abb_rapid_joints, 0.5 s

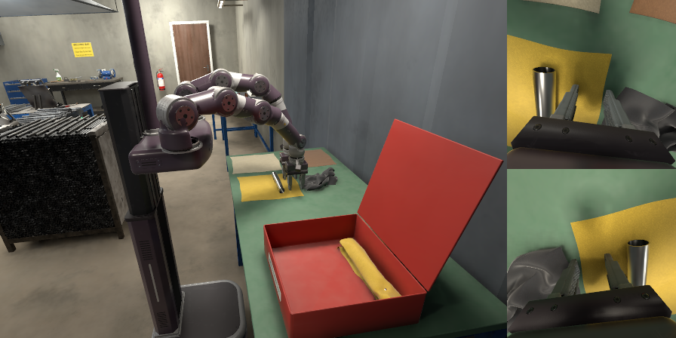R joints -30 85 14 36 0 45 -60, 515 77 13, 0 0 -100, -100 0 0, 48. L joints 0 72 16 68 0 25 -90, 516 193 13, 0 0 -100, 100 0 0, 47. Torso joints 875. Base. Camera 187 -1088 631, 10 91 -40, 99 -13 -4
T_ROB_R: MoveAbsJ [-30.2,84.9,14.3,35.5,0.4,45.3,-60.0], vmax, fine, tool0;
T_ROB_R: g_MoveTo 47.6;
T_ROB_L: MoveAbsJ [0.4,71.8,16.0,67.6,-0.3,24.5,-90.3], vmax, fine, tool0;
T_ROB_L: g_MoveTo 47.1;
Set_torso [874.8];
Set_base [0.0,0.0,0.0];

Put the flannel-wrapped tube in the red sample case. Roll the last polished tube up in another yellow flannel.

T_ROB_R: MoveAbsJ [-30.2,85.6,14.0,35.0,-0.2,45.4,-59.4], vmax, fine, tool0;
T_ROB_R: g_MoveTo 42.0;
T_ROB_L: MoveAbsJ [0.6,72.4,16.1,67.2,0.5,24.3,-91.3], vmax, fine, tool0;
T_ROB_L: g_MoveTo 42.0;
Set_torso [873.8];
